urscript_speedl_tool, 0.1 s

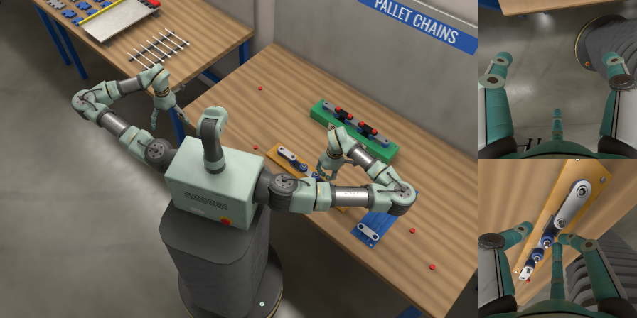R 299 1366 844, -4 100 1, -68 -2 -73, 31, tips 0 -51 147, 8 5 147, -9 5 146. L -345 1284 1095, 0 100 0, 94 0 -35, 142, tips 0 82 147, 71 -41 147, -71 -41 147. Base. Camera 2294, -3 83 56, 100 4 0

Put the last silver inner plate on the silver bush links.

speedl(in_tool([0.228, 0.043, 0.008, 0.00, 0.00, 0.00]), a=5) # right
rq_move(199) # right
set_thumb([0.000, 0.000, 0.000]) # right
set_index([0.000, 0.000, 0.000]) # right
set_middle([0.000, 0.000, 0.000]) # right
speedl(in_tool([0.000, 0.000, 0.000, 0.00, 0.00, 0.00]), a=5) # left
rq_move(0) # left
set_thumb([0.000, 0.000, 0.000]) # left
set_index([0.000, 0.000, 0.000]) # left
set_middle([0.000, 0.000, 0.000]) # left
set_base([0.000, 0.000, 0.00])
